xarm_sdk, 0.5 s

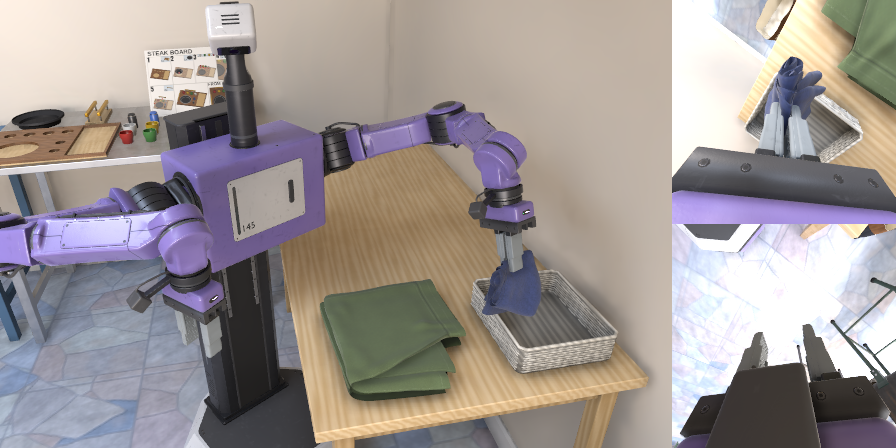R 381 -316 202, 0 0 -100, 97 26 0, 45. L 616 226 231, 30 -5 -95, -94 13 -30, 9. Base. Camera 1071 -591 815, -67 56 -49, 65 76 -2
right.set_servo_cartesian([381.0, -316.0, 202.2, -179.9, 0.2, 105.0])
right.set_gripper_position(406)
left.set_servo_cartesian([616.4, 226.5, 230.9, -162.4, -0.2, -98.1])
left.set_gripper_position(81)
base.move(0.0, 0.0, 0.0)

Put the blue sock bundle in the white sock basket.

left.set_servo_cartesian([666.0, 298.9, 206.0, -153.3, -0.3, -115.4])
left.set_gripper_position(58)
base.move(0.3, 0.0, 0.0)
